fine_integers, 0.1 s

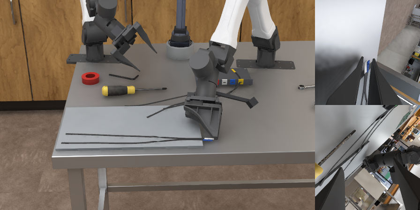R 253 -93 81, 46 75 -47, -42 65 63, 75. L 559 131 9, 82 -10 -56, 55 -8 83, 14. Camera 1754 105 754, -87 -9 -48, -10 99 -1
25276,-9296,8114,-2531,22484,10689,7500,55884,13128,861,17202,15033,8143,1377

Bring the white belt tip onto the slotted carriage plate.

25253,-9285,8103,-2540,22487,10692,7500,56390,13028,927,17154,15023,8156,1377
